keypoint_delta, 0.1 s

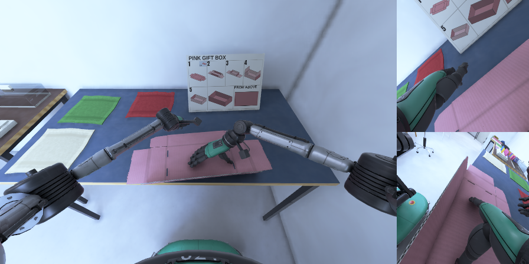R 66 574 321, 5 99 -13, -100 4 -1, 96, tips 4 -29 113, 26 140 102, 8 150 106, -17 141 101, -37 122 88. L -91 540 470, -1 100 0, 1 0 -100, 0, tips 64 -96 79, 23 -80 105, 5 -84 111, -13 -78 105, -32 -69 91. Base. Head 0 44. Camera 575, 0 74 67, 100 0 0

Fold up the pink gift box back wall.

R502506477498499497498498497t497500499i500500500m494502497r500500500l500500500 L500501491501501500501501500t500500500i500500500m500500500r500499501l500500500 B500500500 E501500
